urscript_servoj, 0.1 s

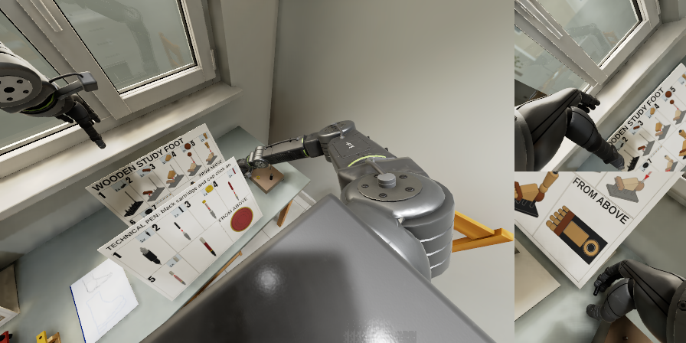R joints 52 48 -95 76 59 -15 30, 529 -242 14, -5 16 -99, 95 32 1, 30, tips 13 18 105, 20 61 106, 5 61 106, -8 34 56, -18 33 50. L joints 123 29 -112 101 81 -67 74, 563 75 442, 0 0 -100, -100 0 0, 81, tips 13 10 103, 18 -89 104, 3 -90 105, -11 -90 102, -24 -88 86. Torso joints 791. Base. Head -36 55. Camera 112 -43 710, 46 -34 -82, -59 -81 0
servoj([0.9080, 0.8456, -1.6495, 1.3284, 1.0215, -0.2559, 0.5227]) # right
rq_move(159) # right
set_thumb([0.013, 0.018, 0.105]) # right
set_index([0.020, 0.061, 0.106]) # right
set_middle([0.005, 0.061, 0.106]) # right
set_ring([-0.008, 0.034, 0.056]) # right
set_little([-0.018, 0.033, 0.050]) # right
servoj([2.1413, 0.5117, -1.9557, 1.7618, 1.4153, -1.1718, 1.2947]) # left
rq_move(0) # left
set_thumb([0.013, 0.010, 0.103]) # left
set_index([0.018, -0.089, 0.104]) # left
set_middle([0.003, -0.090, 0.105]) # left
set_ring([-0.011, -0.090, 0.102]) # left
set_little([-0.024, -0.088, 0.086]) # left
set_torso([0.791])
set_base([0.000, 0.000, 0.0000])
set_head([-0.6304, 0.9646])

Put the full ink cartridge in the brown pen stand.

servoj([0.8414, 0.8784, -1.5703, 1.3928, 0.8700, -0.3043, 0.6122]) # right
rq_move(162) # right
set_thumb([0.013, 0.018, 0.104]) # right
set_index([0.020, 0.060, 0.106]) # right
set_middle([0.006, 0.060, 0.106]) # right
set_ring([-0.008, 0.034, 0.055]) # right
servoj([2.1409, 0.5110, -1.9559, 1.7607, 1.4152, -1.1717, 1.2944]) # left
set_base([0.000, 0.000, 0.0001])
